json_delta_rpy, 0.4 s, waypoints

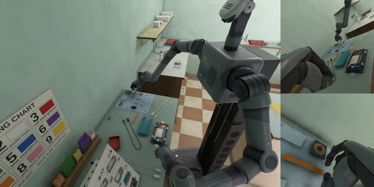R 531 -486 850, 6 -2 -100, 84 -54 6, 5, tips 17 31 107, 25 61 109, 6 43 75, -13 40 66. L 408 284 981, 7 -43 -90, -34 84 -43, 0, tips 16 -41 123, 24 -52 125, 6 -51 124, -13 -52 121. Base. Camera 530 687 1687, -3 -80 -60, -100 6 -3

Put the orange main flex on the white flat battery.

{"right": {"position": {"x": 0.8, "y": -2.4, "z": -4.5}, "rotation": {"roll": -0.5, "pitch": -0.3, "yaw": -0.2}, "thumb": {"thumb_x": 0.0, "thumb_y": 0.1, "thumb_z": 0.0}, "index": {"index_x": 0.1, "index_y": -0.1, "index_z": 0.0}, "middle": {"middle_x": 0.0, "middle_y": 0.2, "middle_z": -0.7}, "ring": {"ring_x": -0.3, "ring_y": 0.1, "ring_z": -0.2}}, "left": {"position": {"x": 0.0, "y": 0.4, "z": -0.2}, "rotation": {"roll": 0.1, "pitch": 0.0, "yaw": 0.1}, "thumb": {"thumb_x": 0.3, "thumb_y": -2.1, "thumb_z": -1.0}, "index": {"index_x": 0.0, "index_y": 2.1, "index_z": -1.3}, "middle": {"middle_x": 0.0, "middle_y": 0.8, "middle_z": -0.4}, "ring": {"ring_x": -0.5, "ring_y": -0.2, "ring_z": 0.0}}, "base": {"forward": 0.1, "left": 0.0, "turn_left": 0.0}}
